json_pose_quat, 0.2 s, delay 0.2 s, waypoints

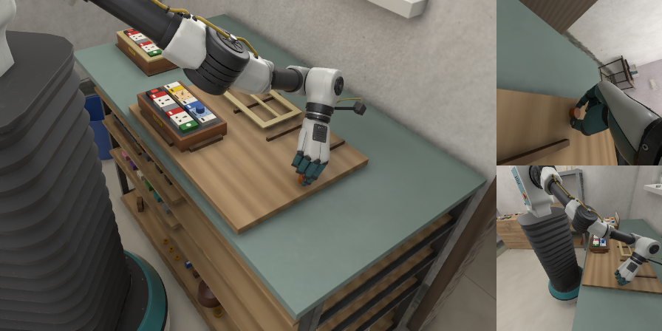R 74 -666 41, -5 29 -96, -99 -15 0, 10, tips 15 29 125, 15 65 126, 6 44 74, -10 40 66, -21 39 60. Base. Camera -679 -559 743, 74 3 -67, 7 -100 4
{"arm": {"position": [0.074, -0.666, 0.041], "rotation": [0.096, -0.749, 0.645, 0.115], "gripper": 0.010, "thumb": [0.015, 0.029, 0.125], "index": [0.015, 0.065, 0.126], "middle": [0.006, 0.044, 0.074], "ring": [-0.010, 0.040, 0.066], "little": [-0.021, 0.039, 0.060]}, "base": [0.000, 0.000, 0.000]}

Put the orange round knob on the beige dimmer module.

{"arm": {"position": [0.074, -0.666, 0.042], "gripper": 0.000, "thumb": [0.015, 0.030, 0.124], "index": [0.015, 0.063, 0.125], "little": [-0.021, 0.040, 0.059]}, "base": [0.001, 0.000, -0.001]}
